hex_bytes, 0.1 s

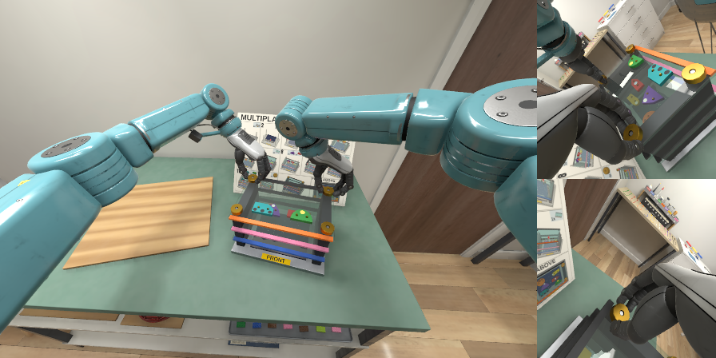R 163 339 369, 1 100 0, 99 -1 -17, 23, tips 14 27 124, 24 65 125, 6 65 125. L -47 339 425, 0 100 0, -94 0 34, 22, tips 16 -28 124, 24 -66 125, 6 -65 125. Base. Head 4 39. Camera 506, 0 63 77, 100 0 0

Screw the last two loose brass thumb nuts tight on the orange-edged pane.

800800800800800800EA87F87C481380381280580181E80C800800800800800800ECE7FF83C8178067E77FD8007EF804800800800800800
